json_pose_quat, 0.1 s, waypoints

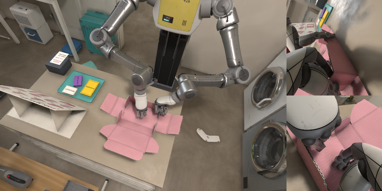R 612 -29 31, -27 -12 -96, 87 40 -29, 80, tips 10 -1 133, 24 94 136, 6 96 135, -11 100 131. L 623 82 41, 42 2 -91, -6 100 0, 0, tips 18 -42 122, 20 -56 122, 7 -49 67, -11 -47 60. Base. Camera 1080 91 896, -53 -14 -84, -32 94 5
{"right": {"position": [0.612, -0.029, 0.031], "rotation": [0.080, -0.533, -0.833, 0.124], "gripper": 0.080, "thumb": [0.010, -0.001, 0.133], "index": [0.024, 0.094, 0.136], "middle": [0.006, 0.096, 0.135], "ring": [-0.011, 0.100, 0.131]}, "left": {"position": [0.623, 0.082, 0.041], "rotation": [0.217, -0.029, 0.976, 0.005], "gripper": 0.000, "thumb": [0.018, -0.042, 0.122], "index": [0.020, -0.056, 0.122], "middle": [0.007, -0.049, 0.067], "ring": [-0.011, -0.047, 0.060]}, "base": [0.000, 0.000, 0.000]}

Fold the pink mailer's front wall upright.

{"right": {"position": [0.609, -0.033, 0.020], "rotation": [0.087, -0.532, -0.831, 0.137], "thumb": [0.011, 0.006, 0.134], "index": [0.025, 0.104, 0.135], "middle": [0.006, 0.102, 0.135]}, "left": {"position": [0.623, 0.082, 0.071], "rotation": [0.215, -0.028, 0.976, 0.006], "index": [0.020, -0.055, 0.123], "middle": [0.007, -0.048, 0.069], "ring": [-0.011, -0.046, 0.060]}, "base": [0.000, 0.001, 0.001]}
